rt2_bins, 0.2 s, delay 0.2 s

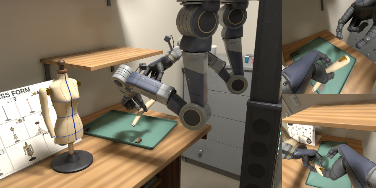R 364 7 240, -6 64 -77, 99 -7 -13, 46, tips 15 17 124, 23 77 125, 6 78 125, -10 40 66, -22 39 60. L 365 84 140, -40 -42 -82, -86 47 17, 20, tips 15 -28 124, 24 -64 126, 7 -63 125, -10 -43 56, -22 -42 51. Base. Camera -227 1043 560, 51 -81 -30, -85 -52 -3

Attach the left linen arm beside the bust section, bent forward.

0 128 128 128 128 128 128 134 128 128 128 128 128 128 128 128 128 128 128 128 128 128 128 127 130 135 126 141 149 241 128 128 128 128 128 128 128 128 128 128 128 128 128 128 128 128 128 128
